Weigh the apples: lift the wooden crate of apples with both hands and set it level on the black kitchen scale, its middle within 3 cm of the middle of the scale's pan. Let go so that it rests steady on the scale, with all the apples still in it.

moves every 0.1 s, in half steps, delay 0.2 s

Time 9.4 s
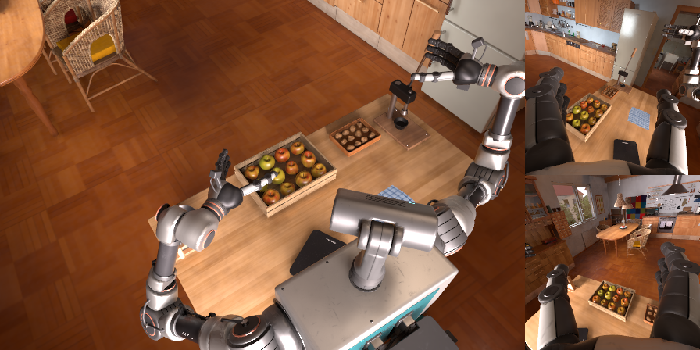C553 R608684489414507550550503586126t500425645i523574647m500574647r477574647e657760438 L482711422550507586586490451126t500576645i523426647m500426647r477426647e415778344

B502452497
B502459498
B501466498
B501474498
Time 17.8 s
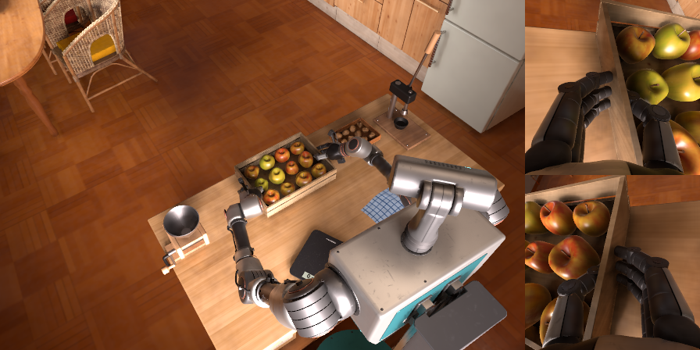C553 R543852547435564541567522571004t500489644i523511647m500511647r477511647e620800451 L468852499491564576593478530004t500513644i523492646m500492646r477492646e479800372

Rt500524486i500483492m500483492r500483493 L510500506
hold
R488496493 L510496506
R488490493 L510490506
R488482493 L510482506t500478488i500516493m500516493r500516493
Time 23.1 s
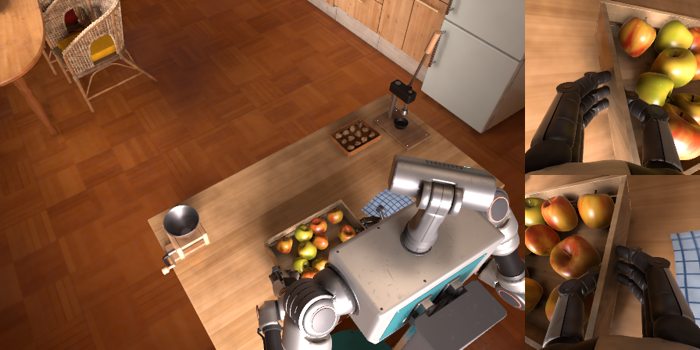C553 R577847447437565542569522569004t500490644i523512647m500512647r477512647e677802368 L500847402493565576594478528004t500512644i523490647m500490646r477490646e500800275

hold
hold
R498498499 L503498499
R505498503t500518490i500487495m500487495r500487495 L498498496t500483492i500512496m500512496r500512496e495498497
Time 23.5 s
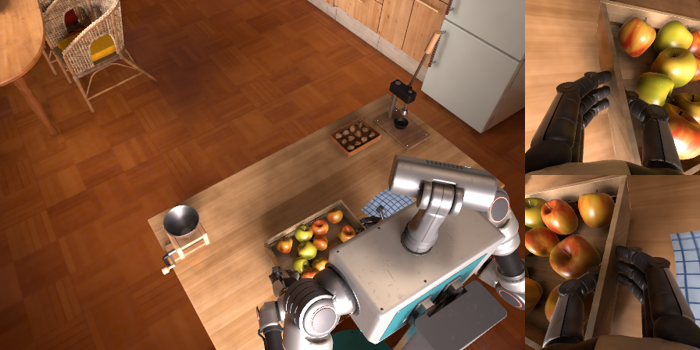C553 R577847447437565543569522569004t500490644i523512647m500512647r477512647e677801368 L500847402493564576594478528004t500512644i523490646m500490646r477490646e502800274

Rt500507497i500496499m500496499r500496499 L495500497t500494497i500504499m500504499r500504499e498498496
Rt500501499i500502500m500502500r500502500 L498498496t500499499i500498500m500498500r500498500
Rt500501499i500503500m500503500r500503500 L499498497500502500500t500499499i500497500m500497500r500497500
R502498501t500500499i500503500m500503500r500503500 Lt500499499i500496500m500496500r500496500
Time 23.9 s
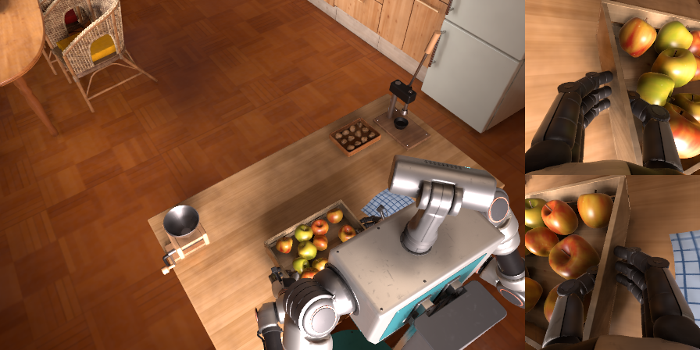C553 R577847447436564542568523569006t500487645i523511647m500511647r477511647e678801369 L500847402494564576593477527006t500515645i523491646m500491646r477491646e502800274

Rt500500499i500503500m500503500r500503500 Lt500500499i500496500m500496500
Rt500496499i500506500m500506500r500506500 Lt500504499i500492500m500493500r500493500
Rt500493499r500506500 Lt500506499m500493500
Rt500492499 Lt500506500r500495500
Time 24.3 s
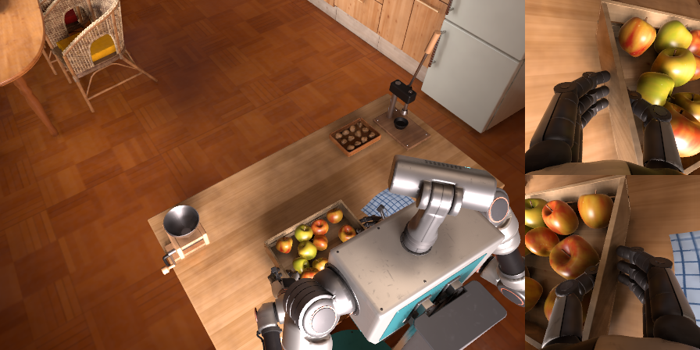C553 R577847448436564542568523569013t500485645i523515647m500515647r477515647e678801369 L500847402494564576594477526013t500517644i523486646m500486646r477487646e501799274

Rt500495500r500502500
R500498500 L500498500t500501501r500498501
R501488498t500500501 L501488498e515500497
R502474497 L502474497e535502495
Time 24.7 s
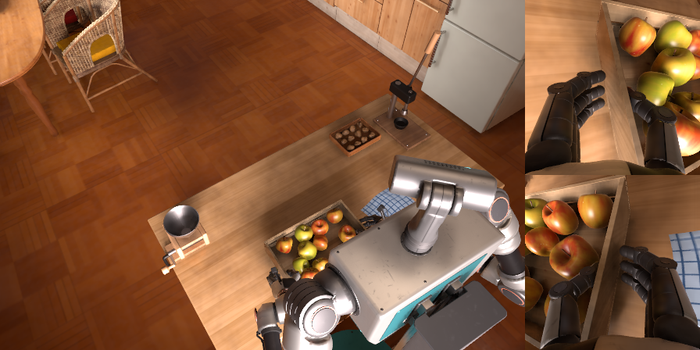C553 R578847448436564541568523569023t500479644i523519647m500519647r477519647e679801369 L500847402494564576594477526023t500522644i523481646m500481646r477482646e501799274

R505458496 L503458495t500499500e550502494
R507444495 L502444492e559500494
R514430496 L496430486e549496491
R525422500t500498500i500503500m500503500r500502500 L487422479t500503500i500496500m500497500r500497499e518488485
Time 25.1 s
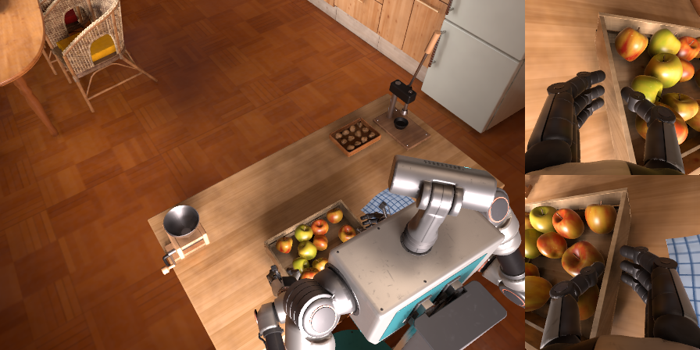C553 R579838447436564541568523569022t500479645i523519647m500519647r477519647e679800368 L500838400495564576594477526023t500521645i523481646m500481646r477481647e511799272

R539426508t500493500i500507500m500507500r500507500 L474426469t500506500i500493500m500493500r500493499
R549438514 L462436462t500506500
R547456518 L462456467r500495500
R538474515 L468474475
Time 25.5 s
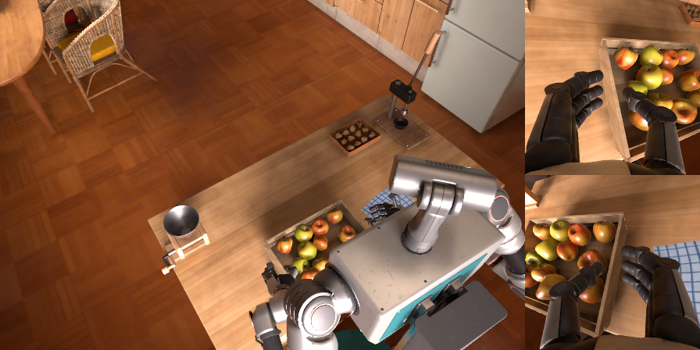C553 R585824448436564541568523569029t500476645i523523647m500523647r477522647e684796368 L496824395494564576594477526029t500524645i523477646m500477646r477477646e511797269

R522488510 L482488487
hold
hold
hold
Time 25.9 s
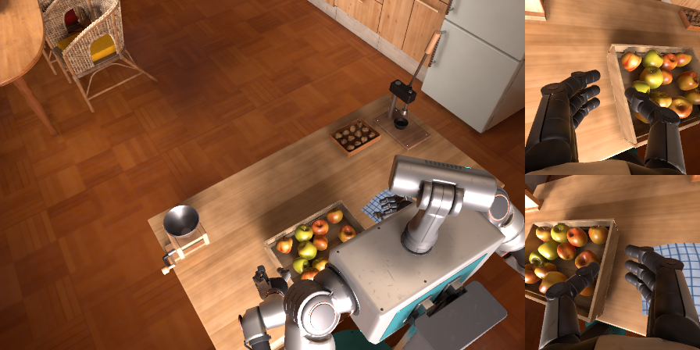C553 R592819450436564541568524569036t500472645i523526647m500526647r477526647e692790372 L490819390495564576594477526035t500527645i523474646m500474646r477474646e504791263

hold
hold
hold
hold
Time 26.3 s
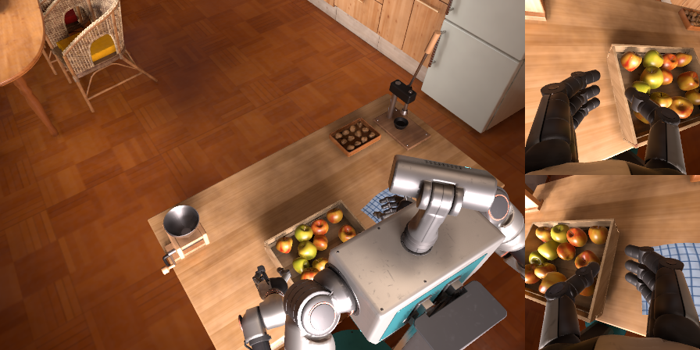C553 R592819450436564541568523569036t500472645i523526647m500526647r477526647e692790371 L490819390494564576594477526035t500527645i523474646m500474646r477474646e504791263

hold
hold
hold
hold
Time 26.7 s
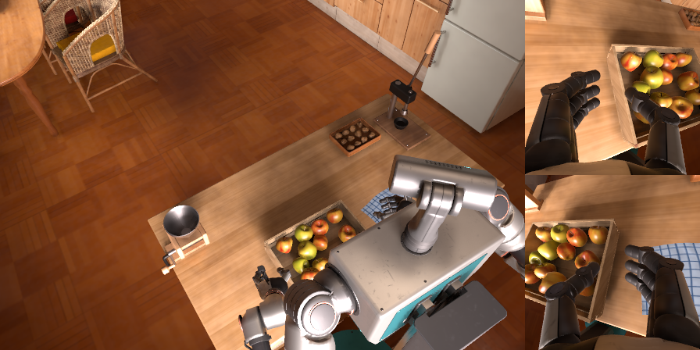C553 R592819450436564541568523569036t500472645i523526647m500526647r477526647e692790371 L490819390494564576594477526035t500527645i523474646m500474646r477474646e504791263

done
